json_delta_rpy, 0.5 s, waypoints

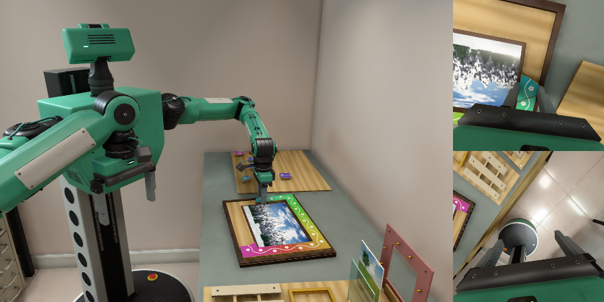R 447 -225 293, 0 -1 -100, 0 -100 1, 110. L 418 387 32, 0 0 -100, -71 70 0, 38. Base. Camera 981 -581 638, -57 75 -35, 80 60 -1

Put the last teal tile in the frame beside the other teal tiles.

{"right": {"position": {"x": 0.3, "y": 0.1, "z": -0.1}}, "left": {"position": {"x": 0.2, "y": 0.3, "z": 2.5}, "grip": 0.47}, "base": {"forward": 0.1, "left": -0.2, "turn_left": 0.0}}
